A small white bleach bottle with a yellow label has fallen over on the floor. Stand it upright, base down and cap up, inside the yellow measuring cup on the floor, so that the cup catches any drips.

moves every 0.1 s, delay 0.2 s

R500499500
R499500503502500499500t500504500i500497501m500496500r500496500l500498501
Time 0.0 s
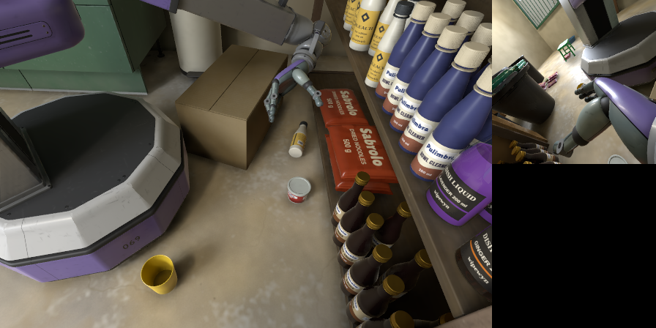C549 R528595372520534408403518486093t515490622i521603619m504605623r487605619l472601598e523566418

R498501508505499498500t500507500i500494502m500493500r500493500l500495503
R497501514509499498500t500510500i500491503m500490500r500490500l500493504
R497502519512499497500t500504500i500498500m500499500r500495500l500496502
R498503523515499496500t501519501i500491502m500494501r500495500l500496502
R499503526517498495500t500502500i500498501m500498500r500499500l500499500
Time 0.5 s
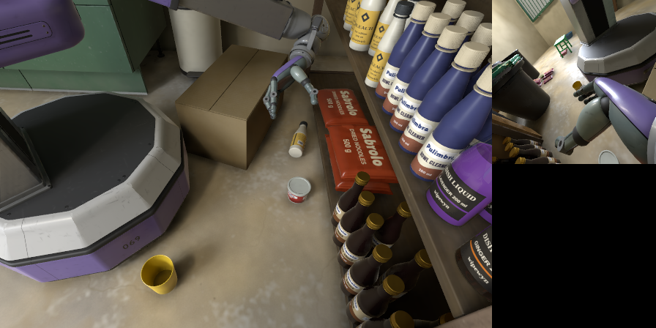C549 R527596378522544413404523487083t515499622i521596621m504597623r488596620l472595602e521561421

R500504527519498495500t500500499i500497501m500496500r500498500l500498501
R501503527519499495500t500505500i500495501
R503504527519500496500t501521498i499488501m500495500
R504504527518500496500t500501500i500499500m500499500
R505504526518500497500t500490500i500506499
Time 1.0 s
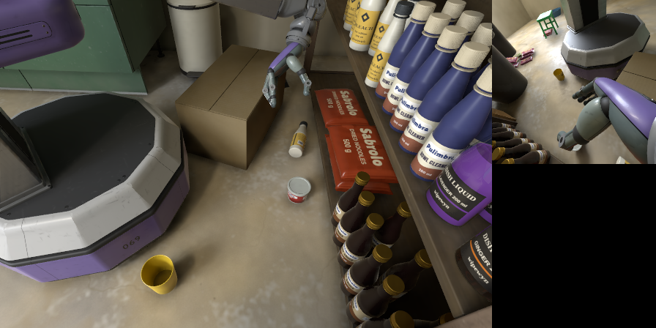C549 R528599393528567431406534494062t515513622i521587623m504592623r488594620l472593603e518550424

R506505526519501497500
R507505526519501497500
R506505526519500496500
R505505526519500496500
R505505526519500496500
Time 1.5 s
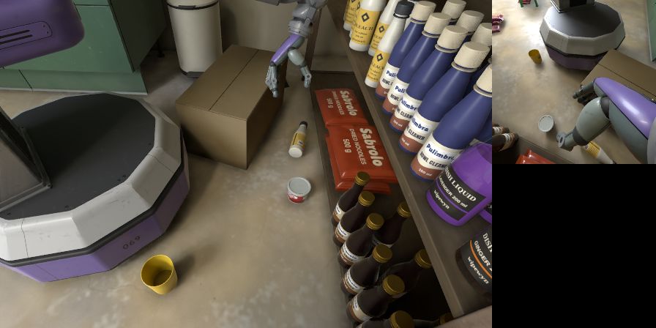C549 R531602408532584456408539507074t515503622i521593622m504592623r488594620l472593603e518544424

R505505526519500496500
R505506525519501496500
R506506525518501496500
R508507524518500497500
R510507522517500498500
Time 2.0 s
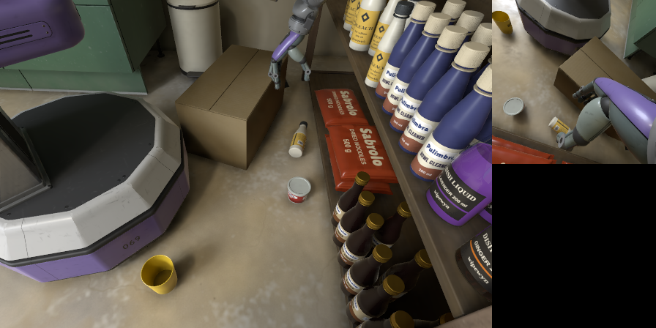C549 R534606423538591484411541522075t515503622i521593622m504592623r488594620l472593603e517542421

R512506519515500500500
R511506514511500500500
R509506509508500500500
R506504506505500500500
hold
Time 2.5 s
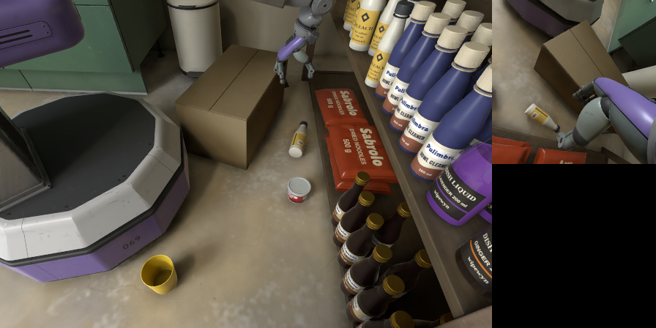C549 R539609433539592505412536531075t515503622i521593622m504592623r488594620l472593603e522545419

R500500500501500500500
hold
hold
R500499500
hold
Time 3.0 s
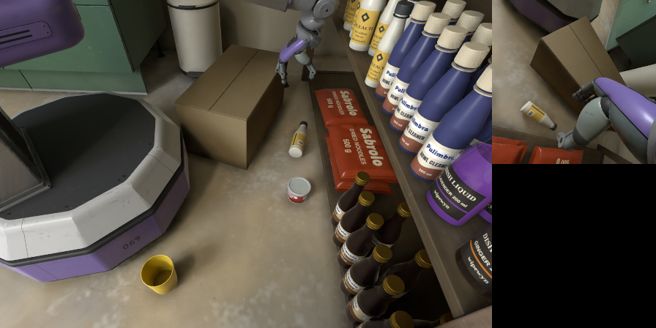C549 R540610433539592507412535532075t515503622i521593622m504592623r488594620l472593603e522546418

R500498500
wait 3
R500501500
R500504500e500505500
R500509500e500510500
R500515500e500516500
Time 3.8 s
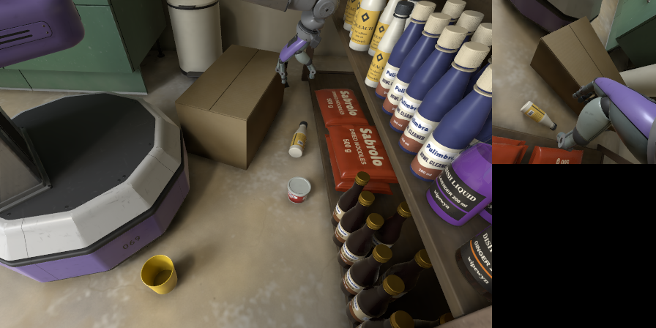C549 R540610433539592507412535532075t515503622i521593622m504592623r488594620l472593603e523547419

R500519500e500520500
R499524500e500524500
R499525500e500526500
R500525500e500526500
R500523499e501524500
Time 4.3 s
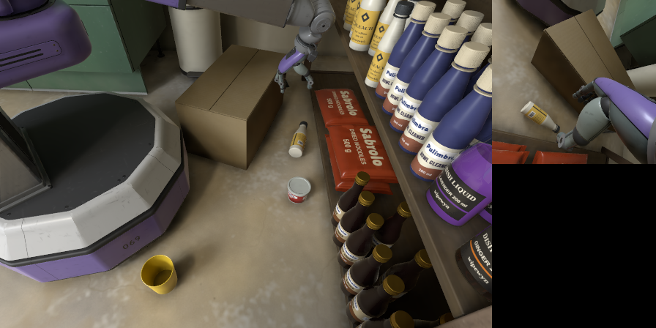C549 R540622433539592507412535532075t515503622i521593622m504592623r488594620l472593603e522558419

R500522499e500523500
R500523500e500524500
R500522500e501522501
R500523500e500524500
R500523500e500524500
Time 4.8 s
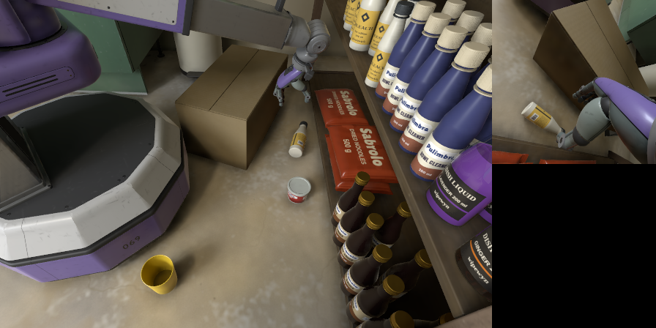C549 R540634433539592507412535532075t515503622i521593622m504592623r488594620l472593603e523570419

R500523500e501523500
R499522500e500523500
R500521500e500522500
R500522500e500523500
R500521500e500522500
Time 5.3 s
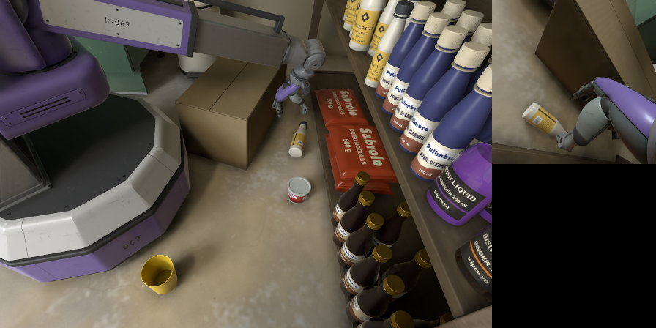C549 R540646433539592507412535532075t515503622i521593622m504592623r488594620l472593603e523583419

R500522500e500523500
R500522500e500523500
R500522500e500523500
R500522500e500523500
R500520500e500521500
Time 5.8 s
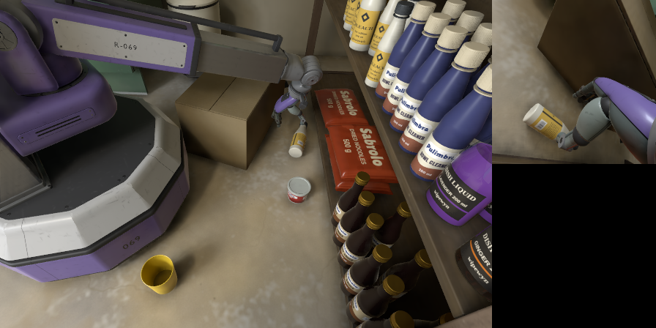C549 R540658433539592507412535532075t515503622i521593622m504592623r488594620l472593603e523595419

R500516500e500518500
R500511500e500513499
R500506500
hold
hold
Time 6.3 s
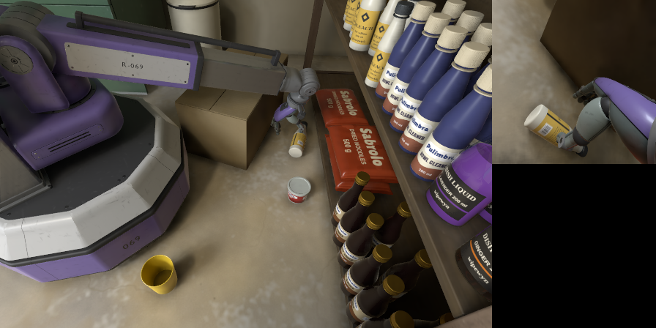C549 R540666433539592507412535532075t515503622i521593622m504592623r488594620l472593603e523603419

hold
hold
hold
R506507498500500502500
R513514497500500503500t500504499i500499500m500499499r500499500l500499501
R520521496500499504500t500507500i500496501m500496500r500496500l501496502
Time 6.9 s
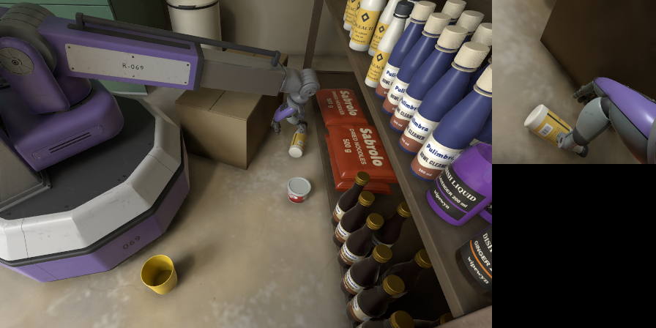C549 R541667433538592507411534532075t515503622i521593622m504592623r488594620l472593603e524604418

R523524496500499505500m500495500
R521525497501499504500t500503500i500494501m500495500r500496500l500496501
R515523499501500503500i500495500m500496500r500496500l500497501
R508518501500500502500m500497500r500496500
R505513501i500500499m500499500
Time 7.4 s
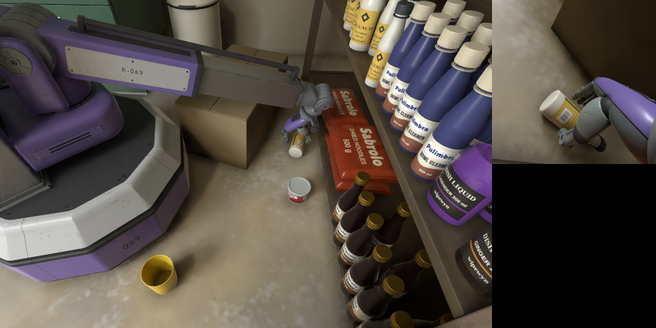C549 R550679432531595508409527531062t516510622i521586623m504586623r488588620l472587605e538615417

R502507501t500505500i500498501m500497500
R501502500500500500500t499499500i500500501m500499500
Rt499502500i500496500m500497500r500496500l500497501
Rt500503500i500499500m500495500l500496501
Ri500498500m500495500r500496500l500496501
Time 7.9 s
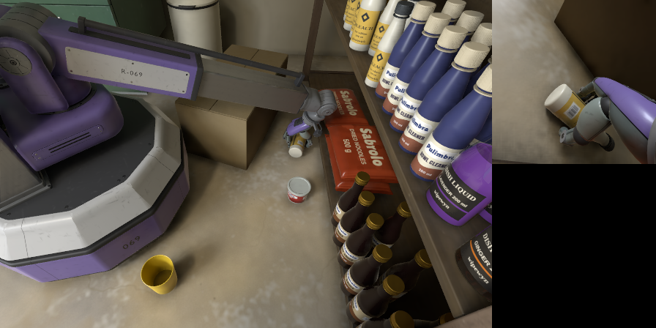C549 R551682432529595508408525531058t515511622i521584623m504583623r488585620l472586605e540619418

Rt500503500i500496500m500495500r500495500l500496501
Rt500502500i500497500m500501500r500495500
Rt500502500m500501500r500495500l500497501
Rt500502500i500496500r500499500l500496501
Rt500498500l500495501
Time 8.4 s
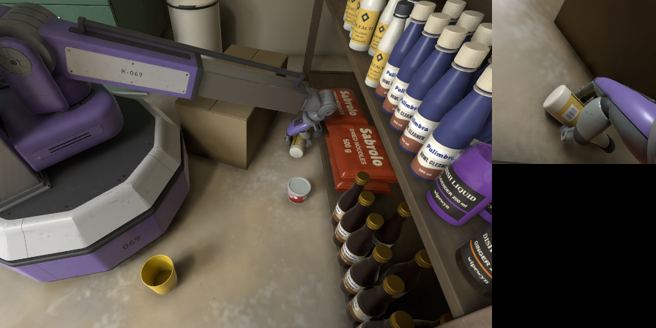C549 R551682432529595508408525531052t515515622i521584623m504580623r488579620l472580607e540619418

Ri500495500l500495501
Rl500494500
Ri500494500
Rl500501500
hold
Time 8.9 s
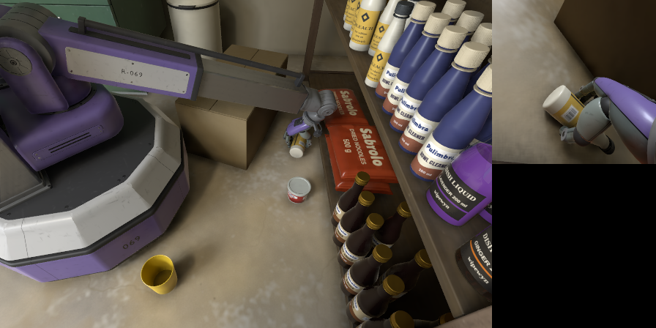C549 R551682432529595508408525531054t515513622i521584623m504580623r488579620l472573608e540619418

Ri500494500
hold
Ri500493500
Rl500501500
hold
hold
Ri500493500
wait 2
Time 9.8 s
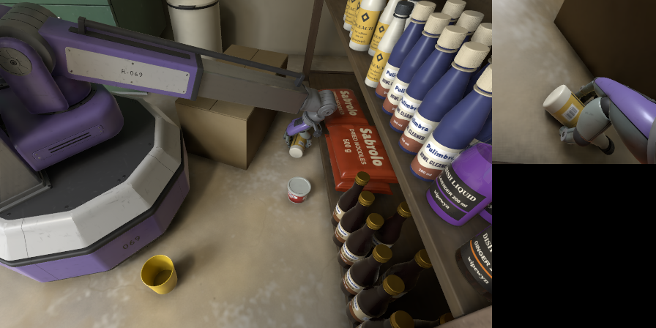C549 R551683432529595508408525531054t515513622i521583623m504580623r488579620l472575608e540619418

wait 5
Rt500503500i500497501m500499500l500501500
Rt501514498i500491500m500496499r500498499
Rt501524495i500486500m500493499r500497499
Rt502527492i500482498m500492498r500496499
Rt501523493
Rt501523493i500484498m500490498r500495500l500498500
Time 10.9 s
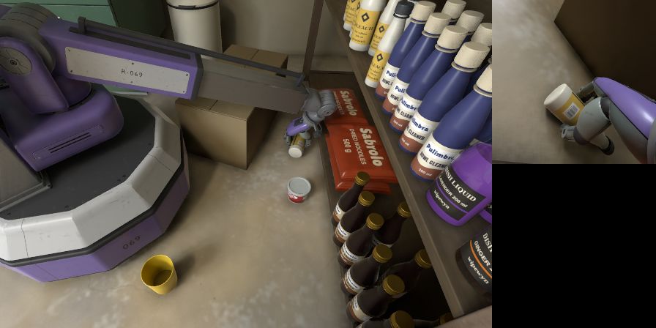C549 R551683432529595508408525531045t516520622i521580623m504579623r487579619l472576607e540619418

Ri500486498
Ri500487499
Rt501524493m500492499r501495499l500501500
hold
R499500500
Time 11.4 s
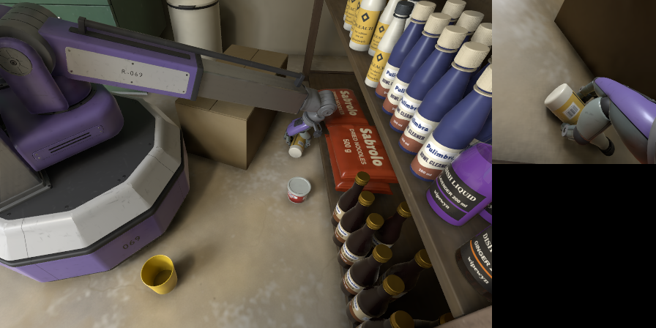C549 R552683432529595508408526531043t516520622i520577623m504577623r488577619l472575608e540619418

R496496498500500500500
R491491495501501502500
R485484488502504504500
R481480482502506505500
R478483475504509507500
R477490470505511509500
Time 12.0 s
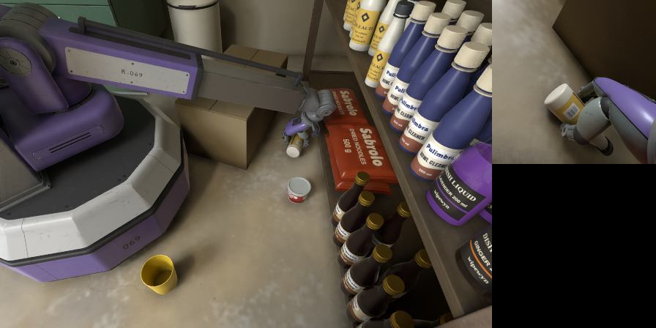C549 R547679429526596508409522535043t516519622i521577623m504577623r488577619l472576608e536615412

R477499470505511510500
R480506474504509509500t500525492r500496500l500499500
R484511479503507507500
R489513484503506505500
R492512489502504503500
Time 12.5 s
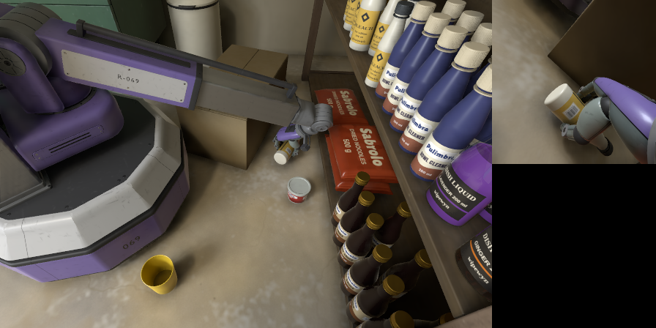C549 R535678415513598512414505551043t516519622i521577623m504577623r488578619l472575608e531618395

R495510494t499519495i500491499m501494499
R498505498t500506499i500497500m500498500r500499500
R499501499500500500500t500499500i500501500m500501500r500501500
Rl500501500
R500501500i500501500m500501500r500501500l500502500
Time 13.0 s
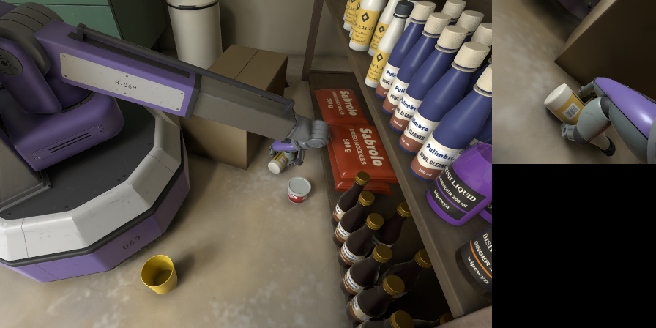C549 R532683411510599514417500555045t516518622i521578623m504577623r488578620l472575608e529623390

Rt501500500i500501500m500501500r500502500l500502500
Rt500498500i500503500m500503500r500503500l500503499
Rt500493500i500507500m500506500r500506500l500507499
Rt499490500i500510500m500509500r500509500l500511497
R500499500t499490500i500510499m500510500r500510500l500511497
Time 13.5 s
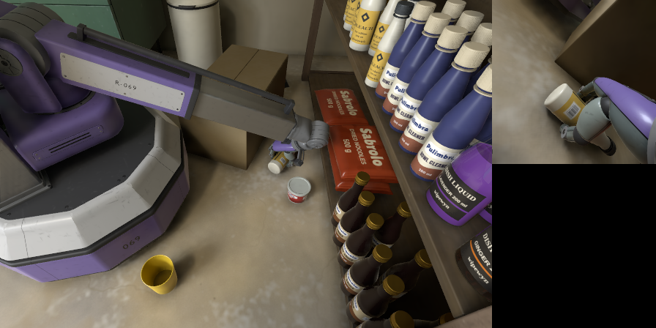C549 R532683411510599514417500555050t516516622i521581623m504580623r488581620l472578607e530623390

Ri500505499m500506500r500506500l500508497
hold
Ri500499500
hold
hold
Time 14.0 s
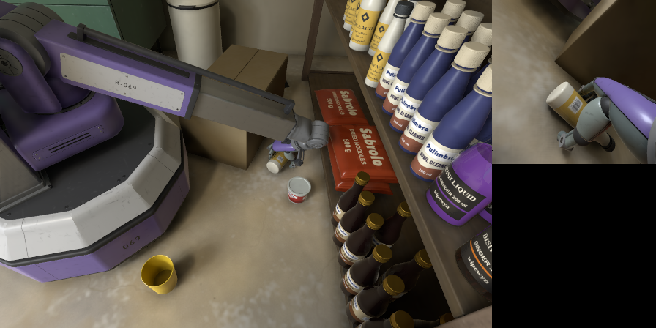C549 R532683411510599514417500555071t515505622i521591622m504590623r487591620l472591603e530623390

R501495504498501500500t500498500i500501500m500503500r500502500l500502499
R502491508494502501500
R504491512491502501500m500502500
R507493514489502501500
R509495516488502500500l500499500
R510496518487502500500t500502500i500494501m500499500r500499500l500503499
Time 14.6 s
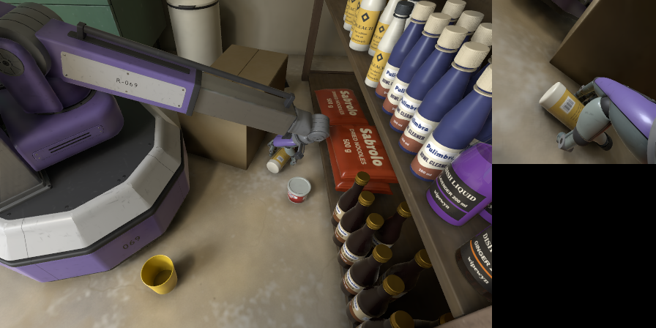C549 R533680414509599505418505557075t515503622i521592622m504593623r487593620l472593602e531619398

R511496519487502501500t500505500i500492501m500495500r500496500l500501500
R512497519488502501500l500497501
R510502515490502500500t500504500m500495500r500496500l500493503
R508507511492502500500m500496500r500496500l500493503
R506509507494501500500t500502500r500496500l500498501
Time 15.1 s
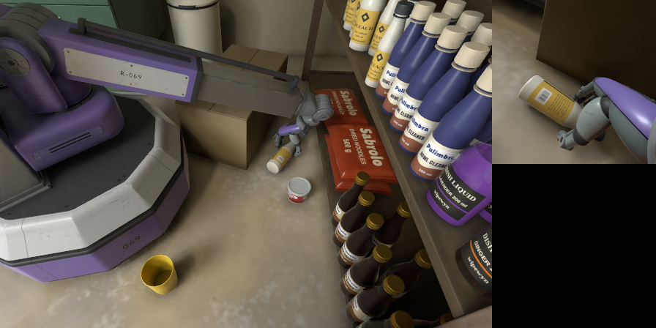C549 R539679423507598482420517557064t515507622i521585623m504588623r487589620l472592603e537617415

R503509503496500500500t500502500l500499500
R501505501t500504500i500498500m500498500l500499500
Rt500499500i501500500m500499500l500499500
Rt500502500i500497500m500496500r500497500l500501500
R501501499t500503500i500497500m500495500r500495500
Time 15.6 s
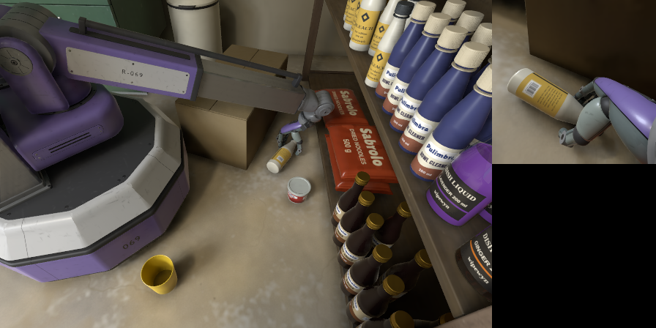C549 R541682425507596474420521557058t515511622i521583623m504584623r487585620l472587605e539620420

Rl501500500
Rt500503500i500497500r500495500l500497501
Rt500503500i500497500r500495500
Ri500497500r500495500l500497501
Rt500502500i500497500m499500500r500494500l500496501
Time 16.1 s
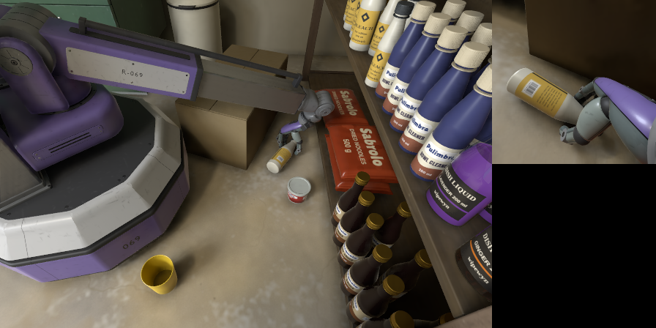C549 R541683425507596474420521557052t515514622i521579623m505584623r488579620l472586605e539620420

Rt499502500i500495500r500494500l500496501
Rt499502500i500494500r500494500l500496501
Rt500502500i500499500r500494500l500497501
Rt500503500r500494500l500496501
Rr500494500l500495501
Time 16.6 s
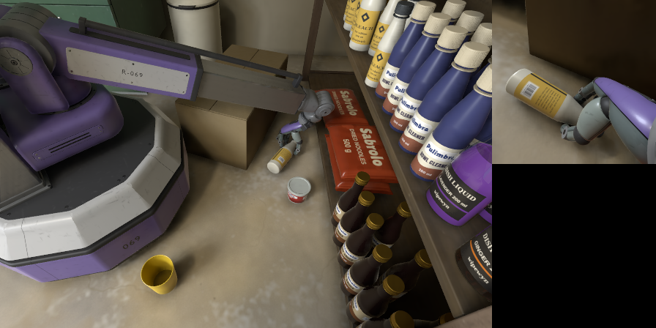C549 R541683425507596474420521557047t515518622i521574623m504584623r488569620l472580607e539620420

Rt500504500m500500501r500494500l500495501
Rt500505500r500499500l500495500
Rt500505499i500494499m500499500r500509499l500499500
Rt501515496i500489499m500496500l500501500
Rt502524492i500484497m500492499
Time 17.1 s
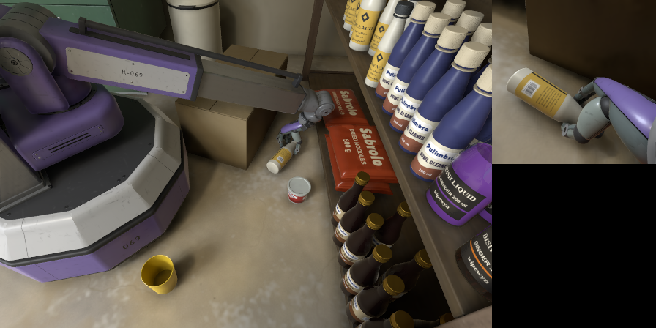C549 R541682425507596474420521557044t515521622i521575623m505585623r487567620l472573608e539620420

Rt503526491i500483497m500491499
Ri499481497m500490499r500497500
Ri499479496l500498500
Ri499477496l500497500
Rr500497500
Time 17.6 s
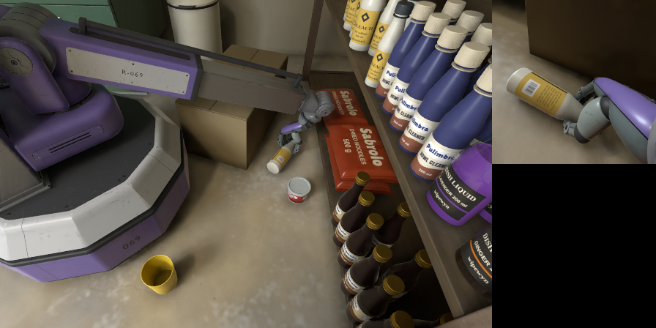C549 R541683425507596474421521557034t515526621i521575623m505574622r487571619l472574608e539620420

hold
Rt503523492r500497499
Rt503524492r500499500
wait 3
R499493500
R497485501
R492475500
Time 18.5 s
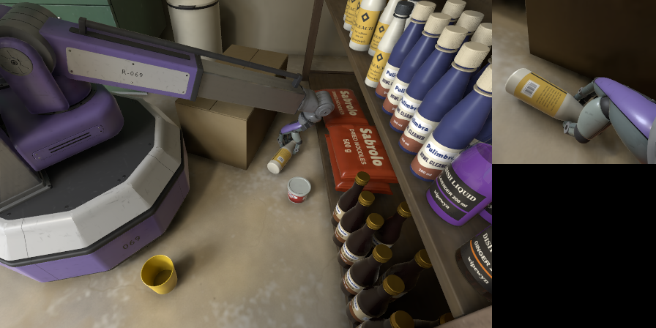C549 R541683425507596474421521557034t515525621i522575623m505574622r487568619l472572608e539620420

R489468498500501500500t505517495i498482496m499502500r500501500
R490472494498505498500t506519494i498481496m500501500r500502500l500499500
R494481491496509496500t506522493i499480496
R498491491494513494500t505524492i500479496m500498500r500499500
R501496491493515493500r500497499
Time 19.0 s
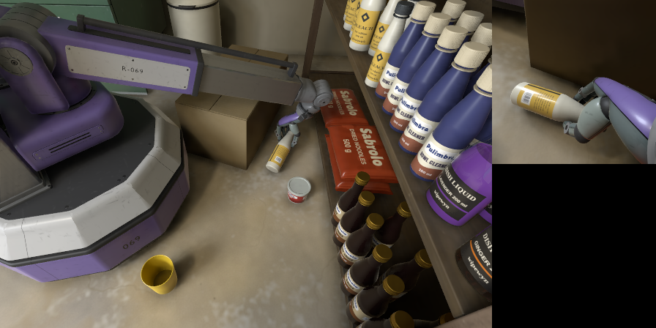C549 R537671423508596472424524560035t515525621i520574623m504575622r487569619l472572608e533608417

R503499491493516492500t504525491i499476495m500497499r500497499l500497500
R503499491493516492500t504524492i499475495m500498500r500497500
R503499492493516493500
R503499491493516493500
R503498491493516493500r500501500l500501500
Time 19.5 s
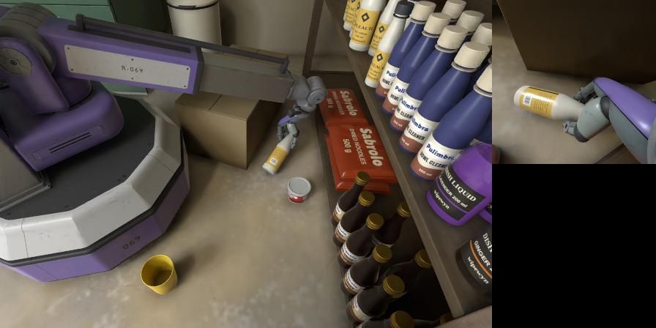C549 R538669418511590458447541574032t516527622i521575623m504572621r487566619l472569608e527606415

R502498491493516492500r500503500
R503498492493516492500
R503498491493516493500r500499500l500499500
R503497491493516493500
R503497491493516493500
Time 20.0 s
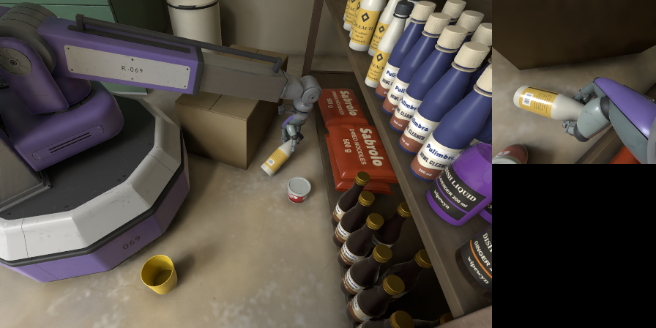C549 R540669413508583445477555580032t516527622i521575624m504572622r487568619l473570608e522605414

R503497491493516494500
R503496491493516494500
R502495491493516493500r500501500l501501500
R502495491493516493500
R502495491493516493500t502523492l500499500
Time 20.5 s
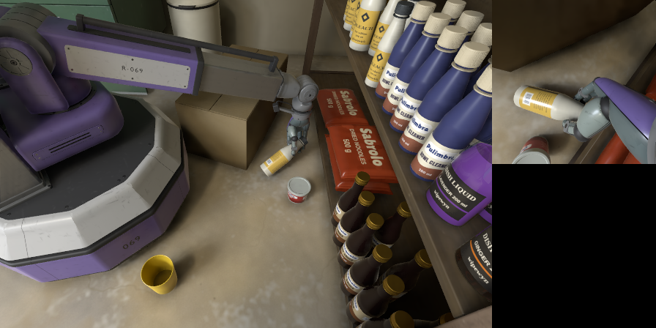C549 R541668408499576435504565576032t516527622i521575624m504572622r487566619l473569608e520604414

R502495491493516494500
R502495491493516494500
R501495491493516493500
R500494492493516493500
R499494492492516493500
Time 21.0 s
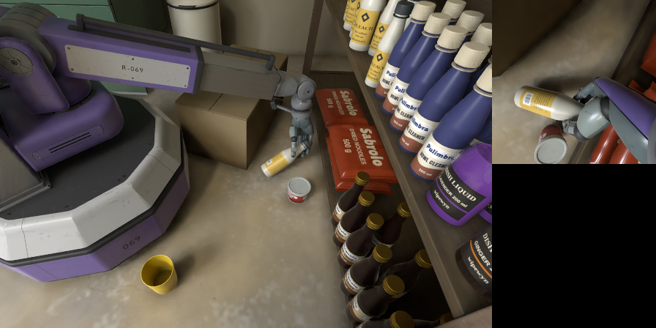C549 R541666403487568428533572561032t516527622i521575624m504572622r487567619l473569608e519604415

R499494491492516494500
R498495491493516493500
R497495492493516493500
R496495492493515493500
R495495492492515493500
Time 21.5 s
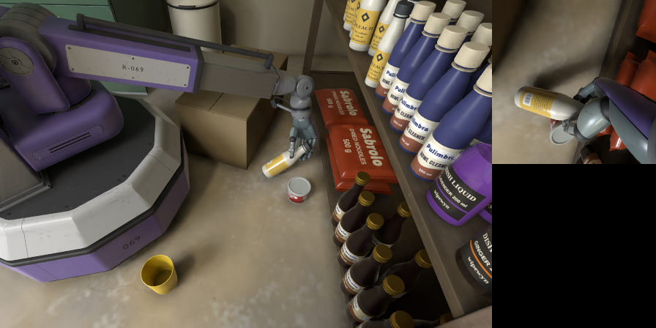C549 R540663397472560425560572536031t516527622i521575624m504572622r487567619l473569608e517604417

R493495491492516492500
R492496491492516492500
R491496491492515492500
R490496492492514492500
R488496491492515492500
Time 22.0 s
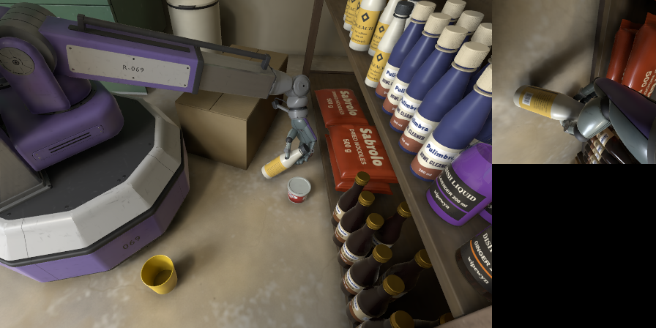C549 R537661393459555427576565507032t516527622i522575624m504572622r487567619l473569608e515606419

R487495491492515492500
R486494491491514491500
R485493491491514491500
R484493491491514491500
R483491490491514491500
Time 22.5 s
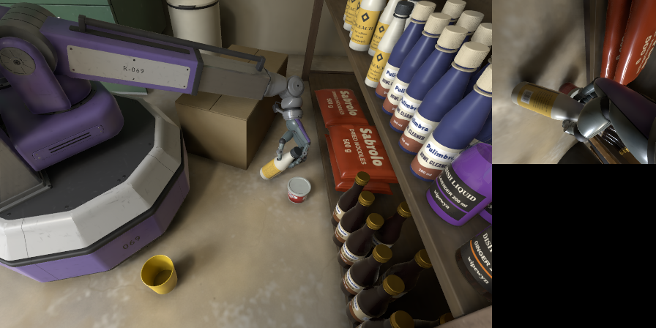C549 R530659388449552432583551477032t516527622i522575624m504572622r487567619l473569608e510607420

R482489490491514491500
R482487490491514491500
R480485490491514491500t501523492r500499500l501500500
R479483490492514492500
R479481490492514492500
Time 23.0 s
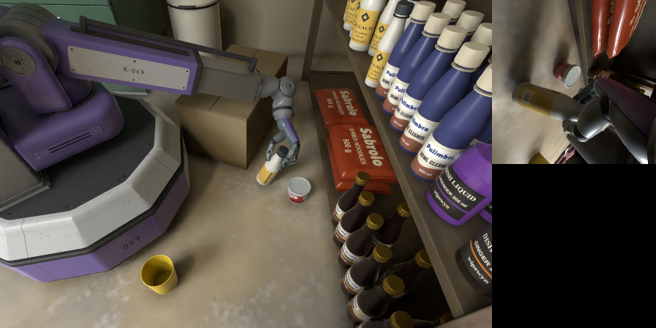C549 R520654383441552438580530449032t516527622i522575624m504572622r487567619l473569608e504607420

R479478489491515492500
R479477489491515492500
R480478490492513493500
R482479491493511494500
R485482493495509495500
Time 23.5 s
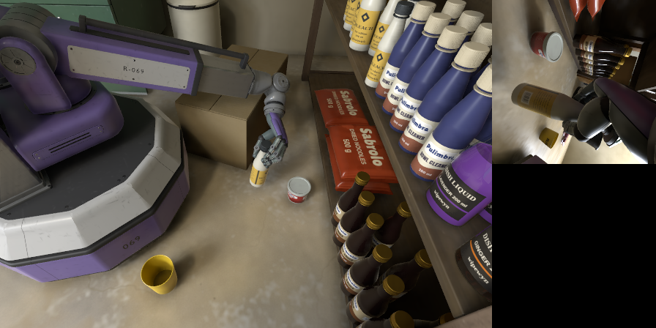C549 R510645378435553446569511428032t516526622i522574624m504572622r487566619l474570608e500604417

R489487495496507497500
R495493498498504499500
hold
hold
R500499500500500500500
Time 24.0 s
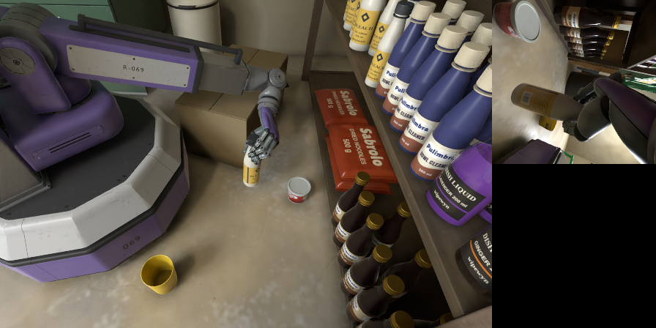C549 R503637375431554451557500418032t515526622i522574624m504572622r487566619l474570608e497599415

hold
R497498496500501500500
R492497489500504500500
R484495480500507500500
R476494470500510499500
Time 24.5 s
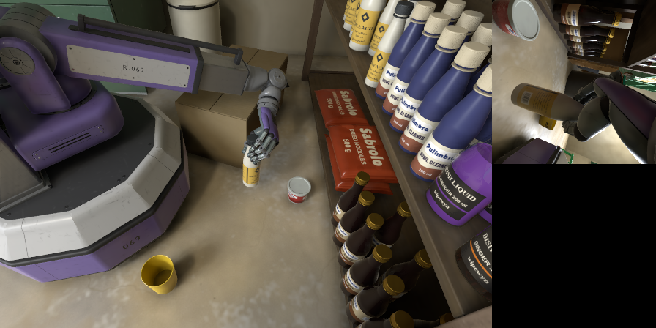C549 R501637373430553453555500417032t515526622i522574624m504572622r487566619l474570608e496599413

R471492463500512499500
R467491459501514500500
R466491458501514500500
R466491457500514499500
R466491456499514499500
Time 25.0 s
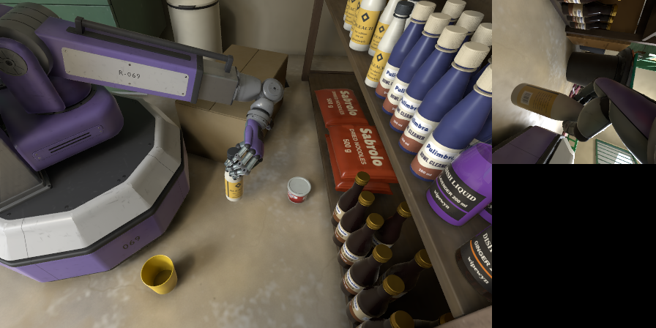C549 R486634355422555470536501407032t515526622i522574624m504572622r487566619l474570608e489595393

R465491457500514500500
R465491457500515500500
R466491457500515500500t503524492r500501500l500499500
R466491456500514500500
R465492456500514499500
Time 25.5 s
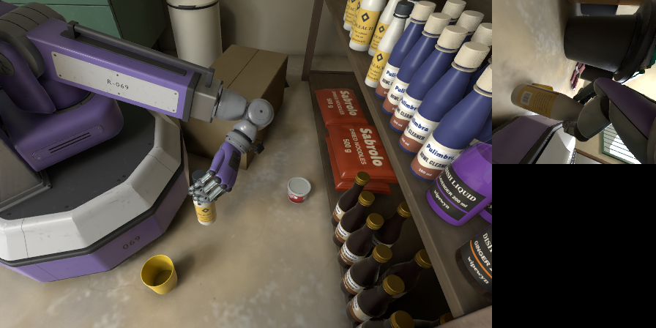C549 R469630335417556490512501401032t515526622i522574624m504572622r487566619l474570608e482592373

R464493457499514499500
R465494458499514500500
R467496460500513500500r500499500
R472499465500511500500
R478501473499509500500
